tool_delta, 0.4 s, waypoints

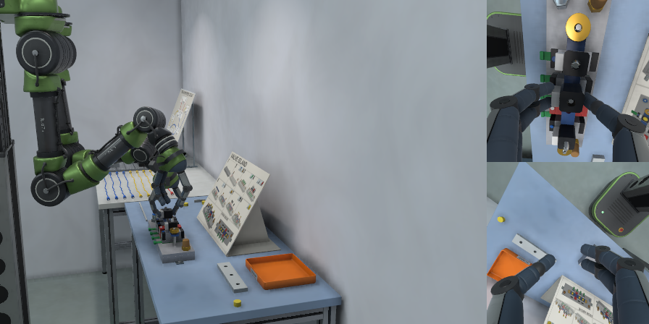R -200 413 1426, 0 100 0, -88 0 47, 35, tips 0 -26 146, 12 26 146, -12 26 147. L -269 546 1750, -2 100 0, 96 2 29, 35, tips 0 26 145, 12 -27 146, -12 -27 147. Base. Camera 1453, 0 21 98, 100 0 0

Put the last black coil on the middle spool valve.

R500500499500501499501t500500500i500500501m500500500 L500500510500500500485t500485496i500514496m500515496 B500500500
